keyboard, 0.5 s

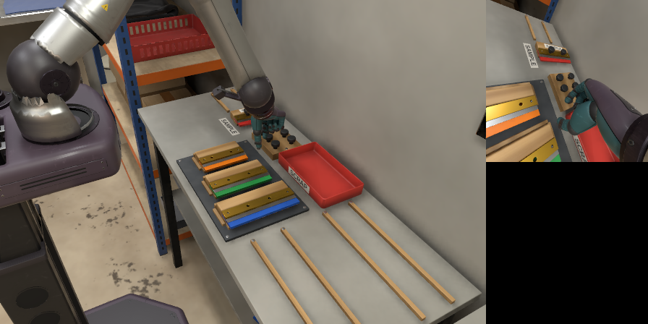R 54 620 909, 0 100 0, 37 0 93, 22, tips 15 21 124, 16 72 125, 6 43 74, -10 41 66, -21 40 60. Base. Camera 1552, 0 61 79, 100 0 0

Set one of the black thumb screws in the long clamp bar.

> d22 f2 w23 e23 x1
